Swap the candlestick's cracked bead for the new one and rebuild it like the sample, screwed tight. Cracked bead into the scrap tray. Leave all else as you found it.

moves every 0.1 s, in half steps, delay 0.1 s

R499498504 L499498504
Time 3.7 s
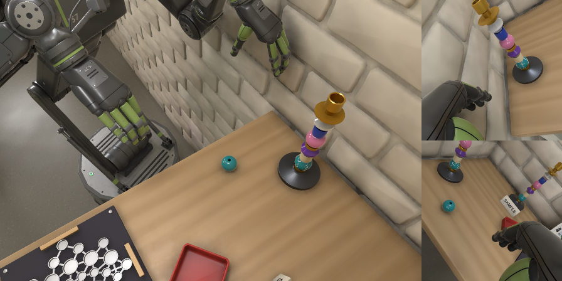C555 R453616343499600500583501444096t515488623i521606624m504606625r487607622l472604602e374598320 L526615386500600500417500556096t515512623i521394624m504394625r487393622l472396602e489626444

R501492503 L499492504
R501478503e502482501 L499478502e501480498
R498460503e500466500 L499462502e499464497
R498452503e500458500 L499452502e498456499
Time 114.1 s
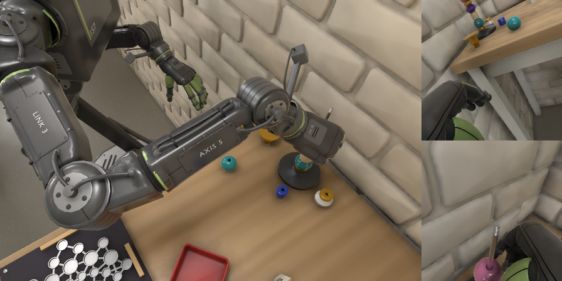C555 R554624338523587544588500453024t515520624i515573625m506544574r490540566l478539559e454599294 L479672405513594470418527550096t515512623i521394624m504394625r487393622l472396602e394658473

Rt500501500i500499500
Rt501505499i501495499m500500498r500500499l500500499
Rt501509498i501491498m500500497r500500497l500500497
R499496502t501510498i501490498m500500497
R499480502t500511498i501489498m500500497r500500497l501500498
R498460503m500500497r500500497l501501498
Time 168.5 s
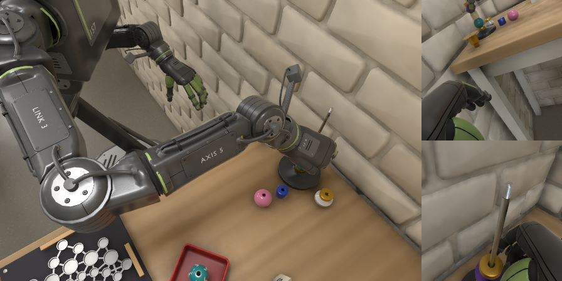C555 R554635339523587544588501453032t515514625i515579626m507543568r490541560l478540554e454596293 L479672405513594470418527550096t515512623i521394624m504394625r487393622l472396602e394658473

R491484489r500500502l501498503
R483472474t500498500i500503500m500500502r500500502
R471462457r500500502l500500502
R456466444i500502500m500500501r500500502
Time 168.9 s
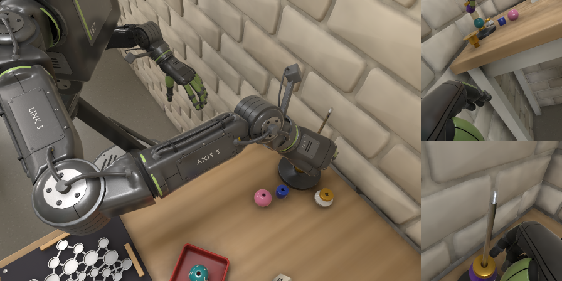C555 R553633336523587544588500453033t515513625i515580626m506543573r490541563l479538557e451595292 L479672405513594470418527550096t515512623i521394624m504394625r487393622l472396602e394658473

R441492441r500500502
R431520444l500501501
R426540448
R430550453
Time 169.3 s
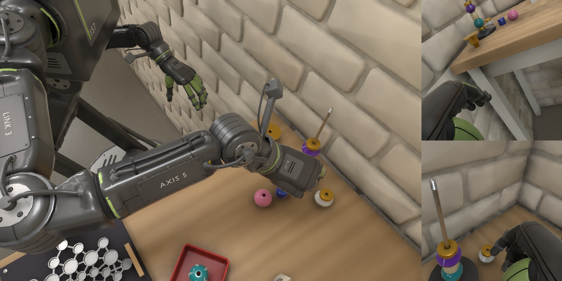C555 R541631323523587544588500453036t515512625i515582625m506543574r490541565l478538559e437593285 L479672405513594470418527550096t515512623i521394624m504394625r487393622l472396602e394658473

R437560460500500500500
R451562469
R466550479
R481534489
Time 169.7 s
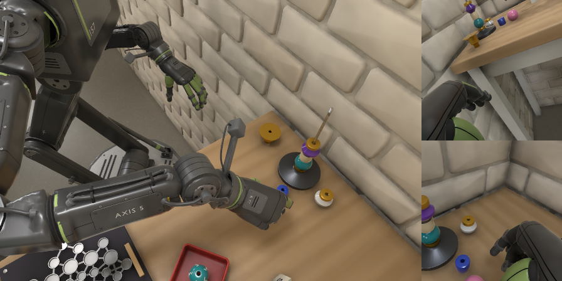C555 R529642314524587544588500453036t515512625i515582625m506543574r490541565l478539559e423592281 L479672405513594470418527550096t515512623i521394624m504394625r487393622l472396602e394658473

R492514497
R497502501
hold
hold
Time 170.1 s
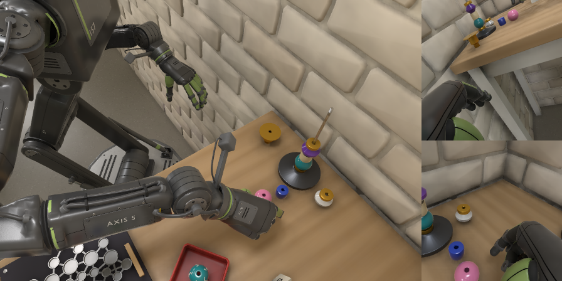C555 R525648312524587544588500453036t515512625i515582625m506543574r490541565l478539559e420592281 L479672405513594470418527550096t515512623i521394624m504394625r487393622l472396602e394658473

hold
hold
R503498502
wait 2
R499498502
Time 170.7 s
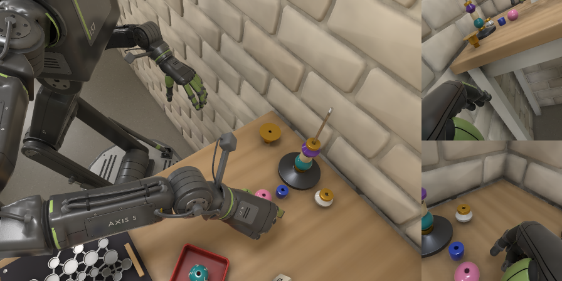C555 R526648312524587544588500453036t515512625i515582625m506543574r490541565l478539559e421593281 L479672405513594470418527550096t515512623i521394624m504394625r487393622l472396602e394658473

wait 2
R502504508
R506512516t500502500i500498500
R512522525t500503500i500497500
R517532533t500501500i500499500
R514530529t500502500i500497500e523514506
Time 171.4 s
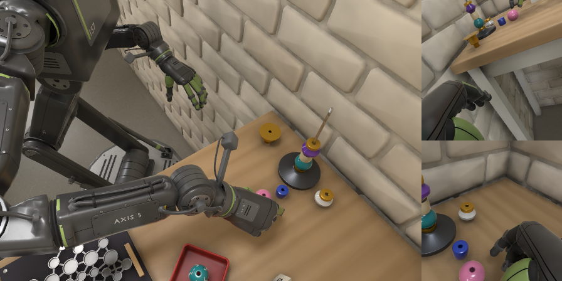C555 R527651315523587544588500453034t515513625i515580626m506543574r490541565l478539559e423594281 L479672405513594470418527550096t515512623i521394624m504394625r487393622l472396602e394658473

R510524521t500500499i500499500e518510505
R505512511t500502500i500497500e512504503
Rt500501500i500499500
Rt500503500i500496500
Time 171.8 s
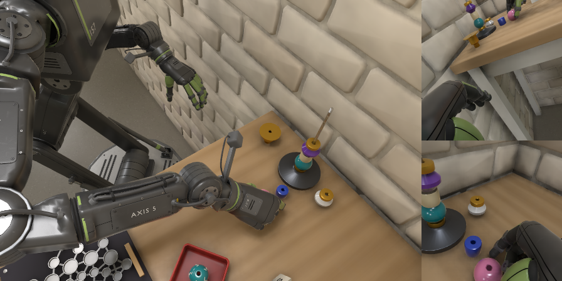C555 R529657319523587544588501453031t515515624i515578626m506543574r490541565l478539559e428597283 L479672405513594470418527550096t515512623i521394624m504394625r487393622l472396602e394658473

Rt500502500i500497500
Rt500511500i500495500
Ri500495500
Rt500504500i500494500
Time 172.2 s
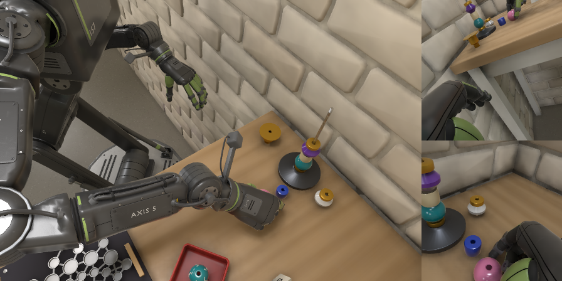C555 R529657319523587544588500453025t515519625i515574626m506543574r490541565l478539559e428597283 L479672405513594470418527550096t515512623i521394624m504394625r487393622l472396602e394658473

Ri500497499
Rt500505498i500492498m500500499r500500499l501500499
Rt501511498i501489498m500500497r500500497l501500497
Rt501512497i501489498
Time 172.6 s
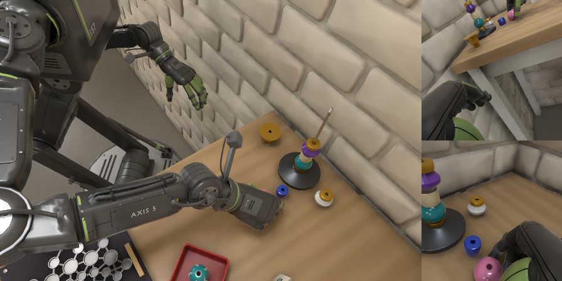C555 R529657319523587544588500453021t515522625i515572625m506543574r490541565l479539559e427597283 L479672405513594470418527550096t515512623i521394624m504394625r487393622l472396602e394658473

Rt501512498m500500497r500500497l501500497
R501486503i501489498m500500497r500500497l501501498
R501468503m500500497l501501498
R501440503m500500497r500500497l500500498
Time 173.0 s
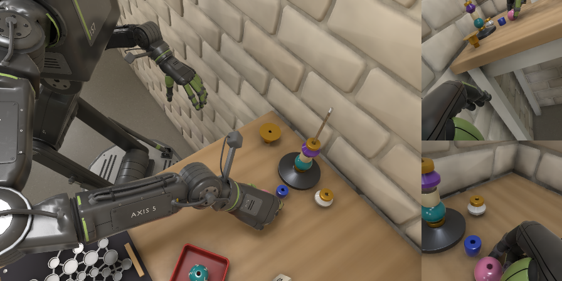C555 R529656319523587544588500453020t515523624i515571625m506543570r490541561l479539556e427597283 L479672405513594470418527550096t515512623i521394624m504394625r487393622l472396602e394658473

R501416503
R506402506m500500497r500501497l500500498
R512398511
R519396515m500500497l500501498
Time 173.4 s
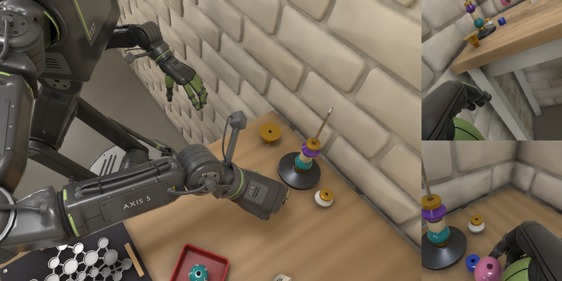C555 R530640319524587544588500452020t515523624i515571625m506543567r490541558l479540553e426592282 L479672405513594470418527550096t515512623i521394624m504394625r487393622l472396602e394658473

R524398518m500501498r499501498
R527398518
R527398518e538476508
R527398518m500501499r500501499l500501500e543472512
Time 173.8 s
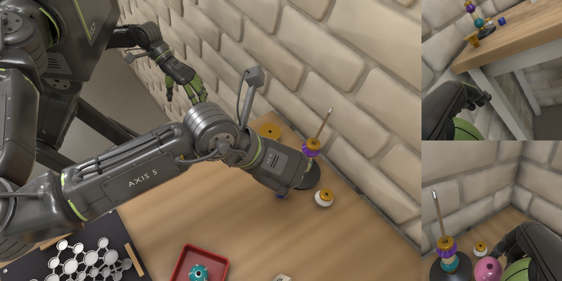C555 R535618322523587544588500453020t515523624i514571625m506544564r490542556l479541551e432589283 L479672405513594470418527550096t515512623i521394624m504394625r487393622l472396602e394658473

R525400519e546474514
R535414526e557476523
R548432532e566478530
R550460533e558482529 Le501502498
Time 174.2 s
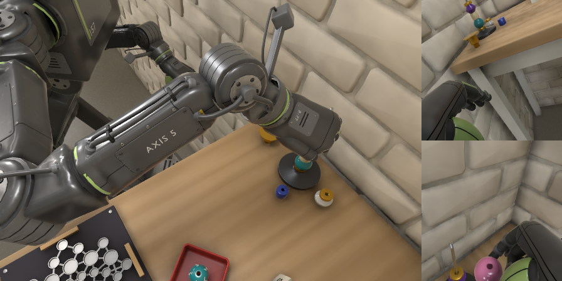C555 R540600325523587544588500453020t515523624i514571625m506545563r490543556l478541551e443583287 L479672405513594470418527550096t515512623i521394624m504394625r487393622l472396602e394658473

R542482528
R523496516
R506496506
hold
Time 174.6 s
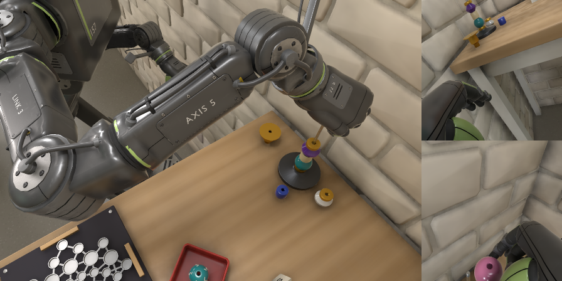C555 R551593332523587544588501453020t515523624i514571625m506545563r490543556l478541551e453581292 L479672405513594470418527550096t515512623i521394624m504394625r487393622l472396602e394658473

hold
hold
hold
R507496519
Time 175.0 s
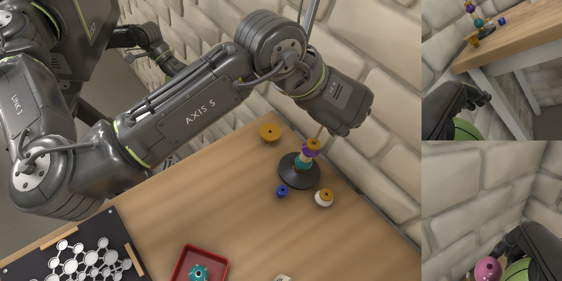C555 R550593331523587544588500453020t515523624i514572625m506545563r490543556l478541551e453581292 L479672405513594470418527550096t515512623i521394624m504394625r487393622l472396602e394658473

R512496532
R514500536t499511498i502488498
R513504531
R507506519
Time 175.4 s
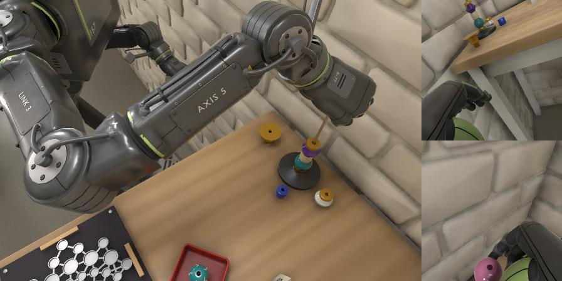C555 R553593336523587544588500453021t515523624i515571625m506545563r490543556l478541551e456580294 L479672405513594470418527550096t515512623i521394624m504394625r487393622l472396602e394658473

R500506507
R496506502501500498500t502512497
R496506502
R498508503
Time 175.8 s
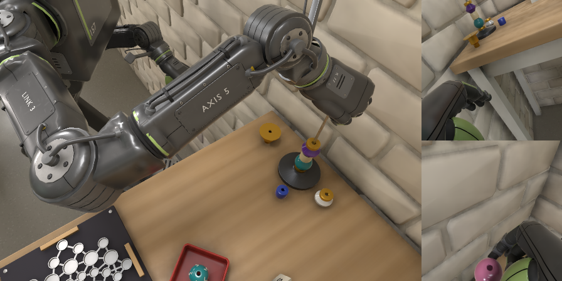C555 R554595338524587544588500453021t513523624i515571626m506545563r490543556l478541551e457581295 L479672405513594470418527551096t515512623i521394624m504394625r487393622l472396602e394658473

R498510503
R499512502
R499514502
R497524501
